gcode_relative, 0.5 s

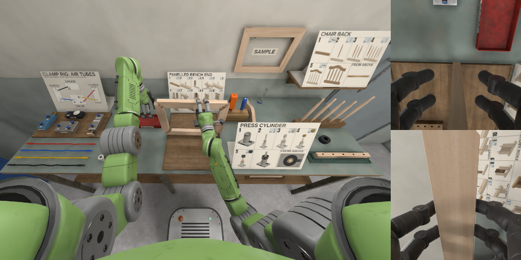R 607 -26 309, 99 16 -1, -2 3 -100, 37, tips 18 -26 145, 18 26 146, -18 27 146, -18 -26 146. L 615 254 251, 1 -7 -100, 100 0 1, 54, tips 18 35 146, 18 -35 146, -18 -34 146, -18 34 147. Base. Head 0 54. Camera 108 2 781, 58 0 -81, 0 -100 0

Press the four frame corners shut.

T1 G91 G1 X-0.3 Y-1.1 Z-15.5 A0.5 B0.0 C0.5 S21.9
T2 G91 G1 X-0.3 Y-56.7 Z-5.0 A0.0 B0.0 C0.0 S53.3
